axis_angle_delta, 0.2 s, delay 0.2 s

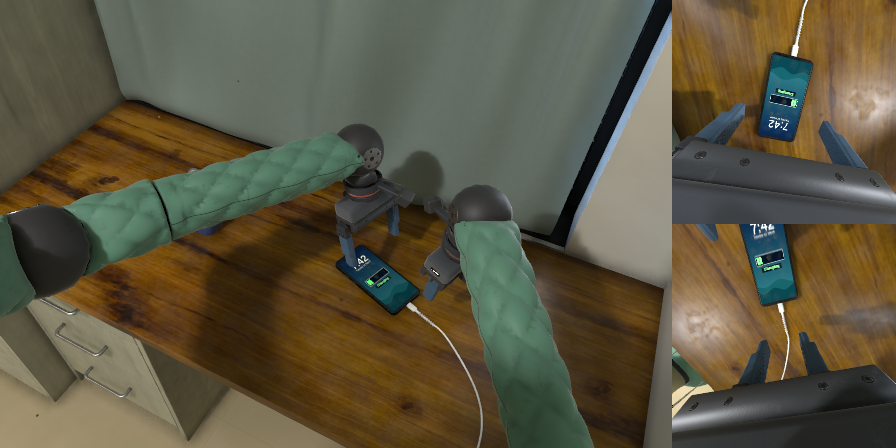R 904 -103 860, 6 16 -98, 94 -34 0, 41. L 958 47 832, -7 -23 -97, -94 34 -1, 104. Camera 311 -197 1638, 60 30 -74, 46 -89 1

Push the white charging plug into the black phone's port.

right position: 0.0 0.0 0.0
left position: 0.2 0.5 1.7; rotation: -0.43 0.87 -0.23 0.3
